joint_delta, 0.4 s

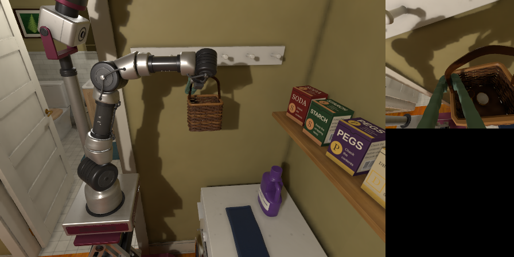R joints 132 -14 121 80 60 108 -93, 442 206 703, -15 75 -64, 99 9 -12, 6. Torso joints 369. Camera 371 -710 1048, 8 86 -51, 100 -9 0

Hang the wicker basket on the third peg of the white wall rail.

R485508495435517524565494
